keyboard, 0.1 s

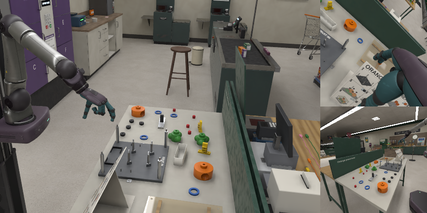R -239 568 1152, 0 100 0, 100 0 -4, 96, tips 15 -12 123, 23 106 124, 6 106 125, -10 40 69, -22 38 65. Base. Camera 964, 1 40 91, 100 -4 0

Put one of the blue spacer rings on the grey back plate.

> thumb 0 2 1 index 1 -3 1 middle 0 -2 0 little 0 1 -3
